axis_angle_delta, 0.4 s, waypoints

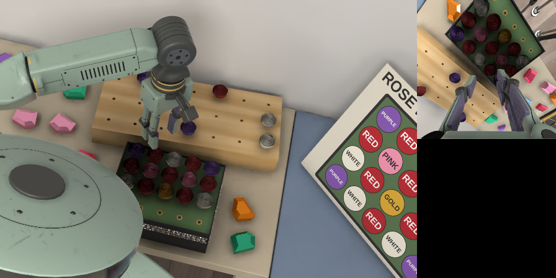R 600 110 159, -1 0 -100, -93 36 1, 42. Base. Camera -137 -300 1261, 56 23 -79, 54 -83 13

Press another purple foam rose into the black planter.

position: 9.2 -0.8 -1.9; rotation: 0.08 -0.40 0.91 1.9
base: 0.0 0.0 0.0
